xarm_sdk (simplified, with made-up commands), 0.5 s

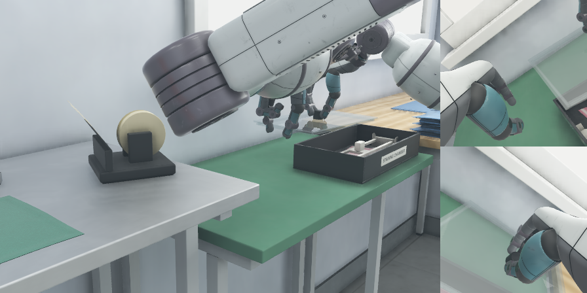R 653 -297 123, 12 0 -99, 99 0 12, 16, tips 22 39 153, 30 74 154, 6 77 155. L 609 -45 123, 10 0 -100, -99 5 -10, 16, tips 21 -32 153, 23 -84 155, 9 -54 93. Base. Camera -52 900 375, 64 -72 -25, -75 -67 0
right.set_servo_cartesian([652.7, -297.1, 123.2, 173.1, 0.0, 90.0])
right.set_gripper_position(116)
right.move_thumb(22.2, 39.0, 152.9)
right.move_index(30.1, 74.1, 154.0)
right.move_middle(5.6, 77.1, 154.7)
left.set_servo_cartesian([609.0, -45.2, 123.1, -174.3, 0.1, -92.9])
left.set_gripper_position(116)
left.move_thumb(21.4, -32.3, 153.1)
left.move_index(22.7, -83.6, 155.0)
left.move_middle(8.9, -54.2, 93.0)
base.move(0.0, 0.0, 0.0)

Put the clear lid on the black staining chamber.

right.set_servo_cartesian([539.7, -290.6, 117.6, 173.5, 0.0, 90.5])
right.set_gripper_position(9)
right.move_thumb(23.9, 61.5, 145.1)
right.move_index(29.4, 61.2, 149.1)
right.move_middle(6.3, 68.2, 150.9)
left.set_servo_cartesian([608.8, -45.0, 123.5, -174.3, 0.1, -92.8])
left.set_gripper_position(114)
left.move_thumb(21.4, -32.5, 153.1)
left.move_index(22.5, -83.4, 155.0)
left.move_middle(8.8, -54.3, 93.2)
base.move(0.2, 0.0, 0.0)
